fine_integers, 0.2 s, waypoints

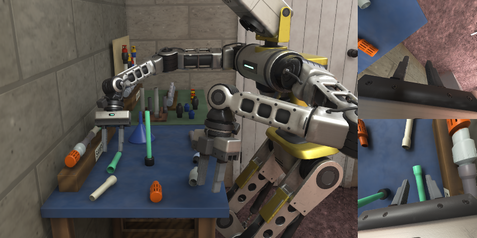R 573 6 66, 9 45 -89, 98 -19 0, 40. L 349 350 90, 20 11 -97, -48 88 0, 40. Base. Camera 551 1044 472, -18 -94 -29, -98 19 -2
57265,642,6636,-21569,-17723,-5184,3970,34944,35025,9041,-7224,28265,869,3976,0,0,0

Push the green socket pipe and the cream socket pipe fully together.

57417,816,5955,-21773,-17439,-5298,4036,39495,32045,8870,-8360,27522,1134,3976,-60,4,-2
